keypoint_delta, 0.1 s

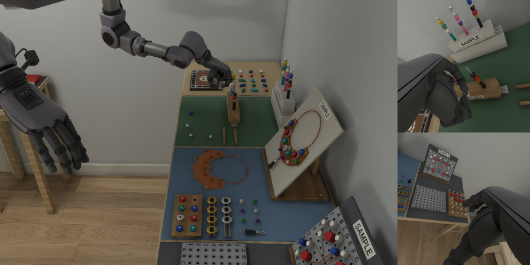R -275 404 551, 0 100 0, 87 0 -49, 96, tips 15 -12 123, 26 105 124, 5 106 125, -16 106 122, -40 102 103. L 77 635 1276, 3 100 0, -92 3 -40, 2, tips 15 -33 109, 22 -56 110, 5 -44 66, -12 -41 59, -27 -39 54. Base. Camera 777, -1 55 83, 100 1 0

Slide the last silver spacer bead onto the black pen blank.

R500500500 L539482501504500502494500502t501495498i500505497m500500500r500500501l500500500
